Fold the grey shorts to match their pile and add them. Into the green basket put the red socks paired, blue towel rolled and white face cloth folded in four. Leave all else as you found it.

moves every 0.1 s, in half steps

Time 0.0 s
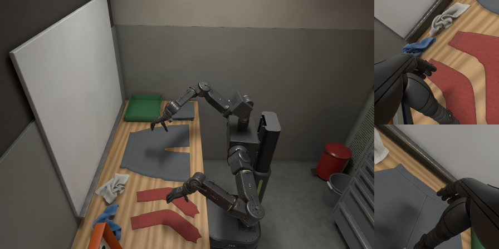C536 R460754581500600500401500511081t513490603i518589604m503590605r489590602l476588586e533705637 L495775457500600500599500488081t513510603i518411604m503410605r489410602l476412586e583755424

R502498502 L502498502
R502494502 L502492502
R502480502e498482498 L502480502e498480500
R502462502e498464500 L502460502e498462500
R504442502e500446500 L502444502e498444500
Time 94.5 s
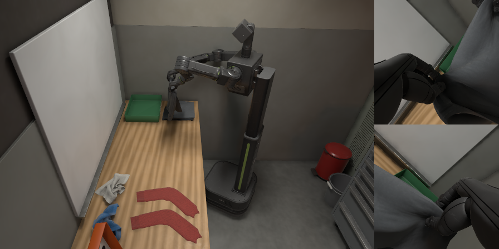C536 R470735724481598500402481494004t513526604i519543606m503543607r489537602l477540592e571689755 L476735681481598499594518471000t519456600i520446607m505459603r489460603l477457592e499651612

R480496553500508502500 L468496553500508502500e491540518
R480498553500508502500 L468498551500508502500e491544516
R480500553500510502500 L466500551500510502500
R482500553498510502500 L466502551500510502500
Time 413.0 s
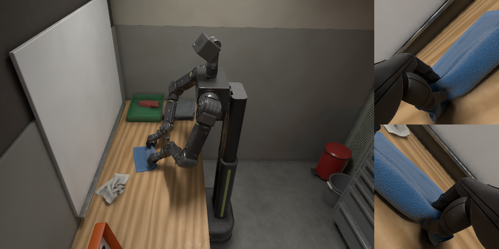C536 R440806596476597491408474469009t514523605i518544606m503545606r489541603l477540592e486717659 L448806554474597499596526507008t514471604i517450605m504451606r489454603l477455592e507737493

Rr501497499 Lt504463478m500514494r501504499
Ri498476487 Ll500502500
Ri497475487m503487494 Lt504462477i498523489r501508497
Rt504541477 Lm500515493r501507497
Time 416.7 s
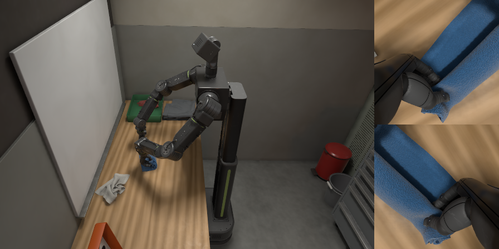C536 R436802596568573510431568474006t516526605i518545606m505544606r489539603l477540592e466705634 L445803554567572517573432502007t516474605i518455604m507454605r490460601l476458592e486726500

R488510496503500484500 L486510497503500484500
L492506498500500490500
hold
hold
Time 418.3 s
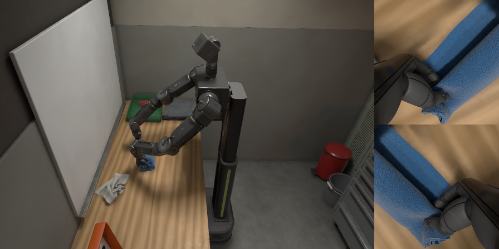C536 R431804594573568510436573475006t516526605i518545606m505544606r489539603l477540592e469712619 L440804553571568518569428501007t516474605i518455604m507455605r490460601l476458592e482724506

L498498500
hold
hold
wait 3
Rt502533484i498482491m499492495r500503500l499504500 Lt502466483i499513494m497508496r500498500l499496501
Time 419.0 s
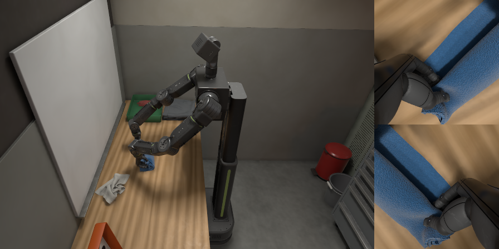C536 R431804594573568511436573475006t516526605i518545606m505544606r489539603l477540592e469712617 L439804553571568518569428501007t516474605i518455604m507455605r490460601l476458592e482724507

Rt499513495i499502499m498505498r500509500l497515501 Lt499487495i500498499m497497499r500493500l499491501
Rt497496500i500513499m498514500r499517501l499521501 Lt497504499i500488501m497491500r500483501l499483500
Rt497492500i500515500m499514500r500519500l501517500 Lt497508500i499487501m498487501l501487500
Rt497490500i500511498m499511499r501512499 Lt496510499i499489500m498489500r500488500l501492499
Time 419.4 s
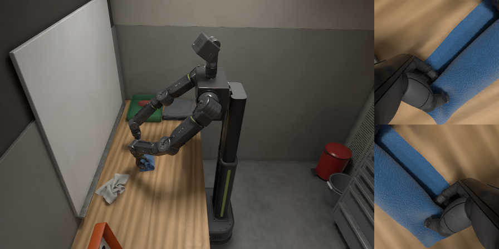C536 R431804594573568511436573475021t514523604i518557606m503556605r489555603l476559593e469712617 L440804553571568518569428501020t514477604i518444605m504445605r490446602l475443592e482724507

Rt498493500m500506500l501503499 Lt497508500i500494500r500493500l501495499
Rt500498500i500500499m500504500 Lt499502500i500499500m500498500r500497500
Rt500501500 Lt500499500
Rt501506499i500500501m500501500r500497500l500497499 Lt501494500r500504500l501503500
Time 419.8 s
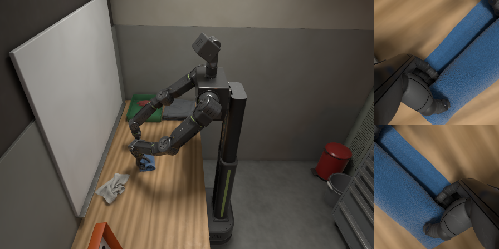C536 R431804594573568511436573475030t512518604i518561605m503560605r490560602l477562592e469712617 L440804553571568518569428501030t512482604i517439605m503440605r490440602l476439592e482724507

Rt501513498i500497500m500499500 Lt501489498i500503499m500501499
Rt502518496i500494499m500497500 Lt502486497i500505499m500503499
Rt501516496i500493499m500496500r500498500l500499500 Lt501491498r500502500l500502500
Rt500507498i500496499r500497500l500498500 Lt500498500i500501500r500502500
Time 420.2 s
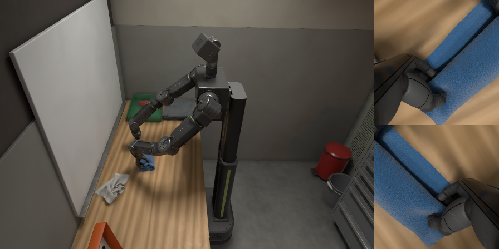C536 R431804594573568511436573475013t514532602i518557605m503557605r490556602l477558591e469712616 L439804553571568518569428501016t513471603i517443604m503442604r490444602l477443592e482724507

Rt500501500i500498500r500497500l500497500 Lt500502501r500502500l500502500
Rt500499501i500499500r500497500l500497500 Lt500503501m500500501r500502500l500502500
Rt499498501i500500501
Rt499498501m500499500r500498500l500498500 Lt500502501
Rr500498500 Li500499501r500501500l500501500
Rm500499500
Rr500498500l501499500 Lr500501500l500501500
Li500501500m500501500r500502500l500501500
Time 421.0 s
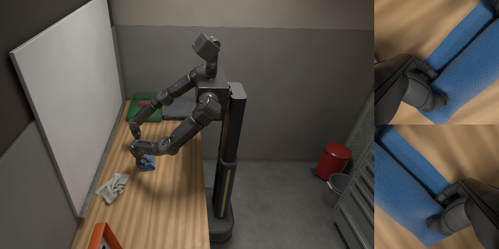C536 R431804594573567511436573475017t513527604i518557606m503556605r490552602l477553591e469712616 L439804553571568518569428501021t513475604i517442606m503443605r490447602l477446592e482724507

R504496502t499500500m500499500 L502498500l500501500
R498492500500500504500 L496494500500500502500
R490486500500500506500 L488490498500500506500l500501500
R484482497500500508500l500499500 L482486497500500508500
R482482497500500510500 L480484495498500508500
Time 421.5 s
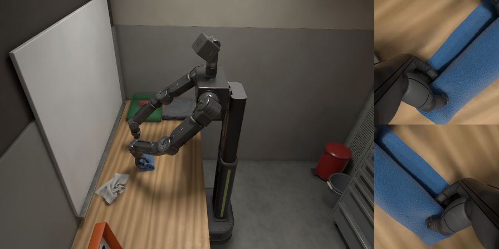C536 R429803594571569511434571475018t513526604i518557606m503556605r490552602l477553591e468711618 L438803552569570518571429501020t513475604i517442605m503443605r490448602l477447592e481724506

R484482495498500510500 L478482495498500508500
R484482497498498510500 L480482495498500508500
R488484498 L486488497
hold
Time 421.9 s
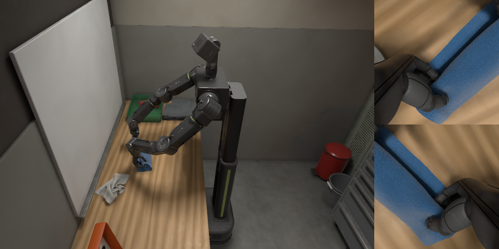C536 R426801593567573510431567474018t513526604i518557606m503556605r490552602l477552591e467708621 L434801552566573517574432502020t513475604i517442605m503443605r490448602l477447592e480723506

hold
hold
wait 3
R506496502
hold
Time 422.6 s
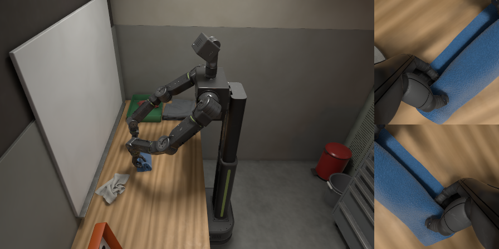C536 R425800593567573510431567473018t513526604i518557606m503556605r490552602l477552591e467708621 L433801552566573517574433502020t513475604i517442605m503443605r490448602l477447592e480723506

R506496502
hold
hold
hold
R498486500500502508500t500498500i500501500m500501500r500501500l499502501 L498484498500500508500t499502500i500499500m500499500r500498500l500498501
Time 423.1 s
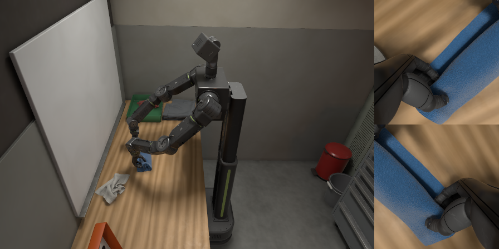C536 R426800593567573510431567473018t513526604i518557606m503556605r490552602l477552591e467708622 L433801552566573517574433502020t513475604i517442605m503443605r490448602l477447592e480723506

R492474498497502516500t499489501i500509500m500510501r499512501l499510502 L492472498497500516500t499511501i500491501m500491501r499488502l500491501e499494468
R486460497495502526500t500477501i500519500m500520501r500521501l498520501e477448567 L488458496495500526500t499521501i500481501m500482501r500481502l498479500
R488454498495500532500t500475500i500520500m500518501r500524500l500521498 L490452498493500532500t500523500i500480500m500482501r500479500l499479498
R496454498493500536500i500514499m500515499l500516496 L496452498493500536500m500485499l500485497
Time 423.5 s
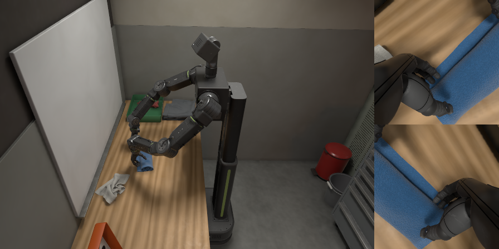C536 R423795593558581509423558473054t513506606i518575606m503573606r489571604l475572593e463701632 L431795551557581515582442504055t512494606i518425607m503428606r489430604l475428592e481722499

R506458500493500536500r500510498l502509497 L504458500495500538500i500494499r500489498l502492497
R516464501491500536500e499454564 L512464502495500538500t500503499
R520468503491500536500l500505498e508470562 L518470505495500538500
R524476503491500538500r500501500e516486561 L522476505493500538500
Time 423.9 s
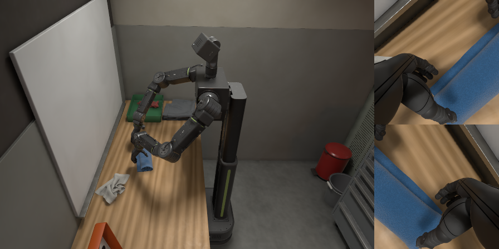C536 R423789593539592505412539471070t513498605i518581605m503580605r489581602l477580590e463691643 L431789551537592511592462506070t512501604i518419606m503420605r489420602l477420590e485722490

R526482503491500538500 L524482505493500538500
R526488503493500538500 L526488505493500538500
R524492503493500538500 L524494505493500538500
R524496503493500538500 L526498505493500538500
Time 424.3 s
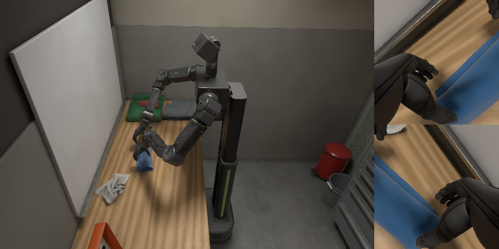C536 R426787594518598501406517469070t513498605i518581605m503580605r489581602l477581589e467693653 L434787552516599507598484507070t512502604i518419606m503419605r489419602l477420589e490724486

R524498503492500540500 L526500505493500538500
R524500503493500538500 L524500505495500536500
R522502505493500534500 L524502503495500532500e522514497
R518502505493500528500 L520502503495500526500
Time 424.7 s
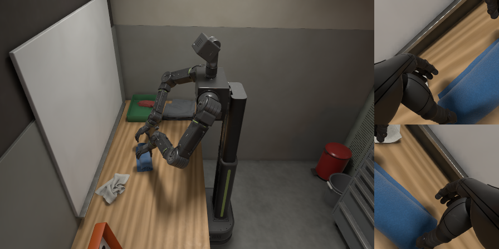C536 R429787594497600496405496469070t513498605i518581605m503580605r489581602l477581589e475701661 L438787552495600503600505508070t512502604i518419606m503419605r489419602l477420589e495728485

R514502503495500520500 L516502501495500520500
R510502500498500512500 L510500500498500512500
R506502500500500506500 L506500500
hold
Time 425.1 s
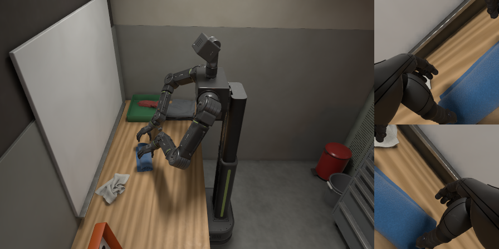C536 R431788594488599494406486469070t513498605i518581605m503580605r489581602l477581589e479704663 L439788552486599501599514507070t512502604i518419606m503419605r489419602l477420589e497729485

hold
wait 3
R500498498
hold
hold
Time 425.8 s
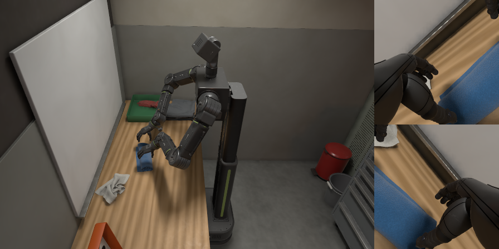C536 R431788594487599494406486469070t513498605i518581605m503580605r489581602l477581589e479705663 L439788553486599501599514507070t512502604i518419606m503419605r489419602l477420589e497729485

hold
hold
R504500492500502502500t500504500i500494500m500495500r500495500l500496502 L505492486
R509500484500502504500e494506488 L505484468500502498500
R513500472500504506500t500504500i500494500m500495500r500495500l500496502 L508474446500502496500
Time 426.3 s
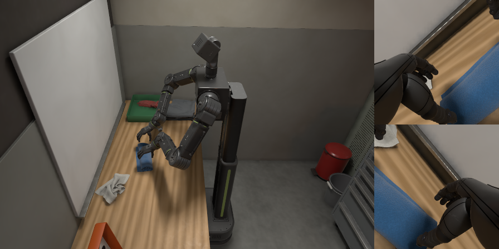C536 R431788593487599494406485470063t513501605i518576605m503577605r489578602l476578591e479705662 L439787551486599501599514507070t512502604i518419606m503419605r489419602l477420589e497728483

R517498463500506506500t500504500m500497500r500497500 L511466432498502494500
R518498459500506506500t500509500i500494500m500497500 L513462422498502492500
R520500459500506506500t500501500i500500501m500499500 L513462418498502492500
R518500459500506508500t499500500i500501500r500499500 L513462418498502492500e515448429
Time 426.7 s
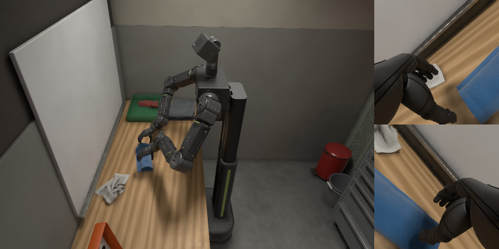C536 R433788587483598495405482473053t513507605i518571605m503573605r490575602l477575592e479709658 L441781539490599500599510506070t512502604i518419606m503419605r489419602l477420589e500722472

R518500461500506508500t500498500 L515462421498502494500e517444431
R518504461498506508500 L515462421498504494500
R517508463498506506500 L517462421498504492500
R517516463498506506500 L517464421500504492500
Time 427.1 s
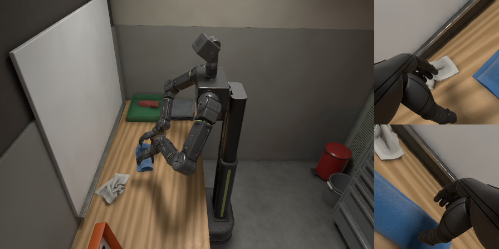C536 R436789580479598495405478477056t513505605i518573605m503574605r490574602l477575592e479713653 L444775525494600500600506504070t512502604i518419606m503419605r489419602l477420589e504712460

R515520465500506506500e500526460 L519464423500502492500
R513524467 L519466427500502494500
R511524470500504504500 L517468433500502494500
R511520476498504504500 L514474445
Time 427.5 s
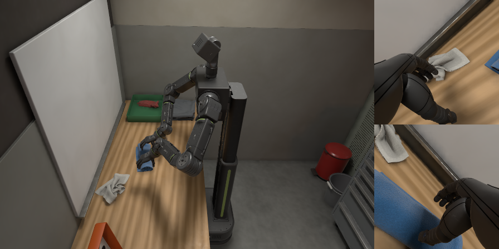C536 R438792574476597495405475479056t513505605i518573605m503574605r490574602l477575592e479717647 L447769512498600500600502502070t512502604i518419606m503419605r489419602l477420589e509702451

R511516482 L512480460500502496500
L509488478
R504504496
hold
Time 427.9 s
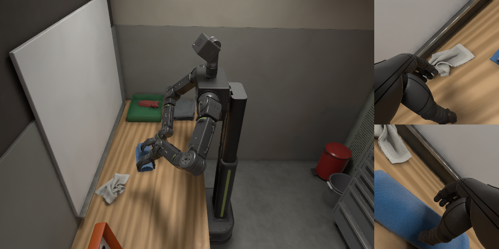C536 R439795572475597495405474481056t513505605i518573605m503574605r490574602l477575592e480720644 L448767507500600500600500501070t512502604i518419606m503419605r489419602l477420589e512697448

hold
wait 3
R502500504
hold
hold
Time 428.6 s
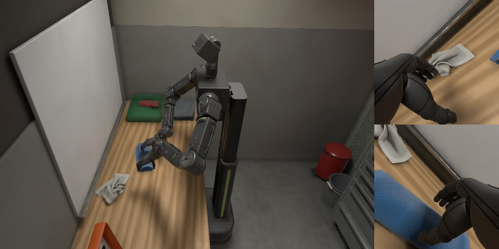C536 R439795572475597495405474481056t513505605i518573605m503574605r490574602l477575592e481720644 L448767507500600500600500501070t512502604i518419606m503419605r489419602l477420589e512697448

hold
R502498502
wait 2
R502506502
R502516502
R502528502
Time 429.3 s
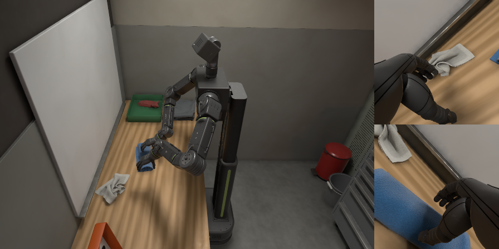C536 R439796572475597495405474481056t513505605i518573605m503574605r490574602l477575592e481720644 L448767507500600500600500501070t512502604i518419606m503419605r489419602l477420589e512697448

R502534502
R502536502
R504534502
R504528500e503510482
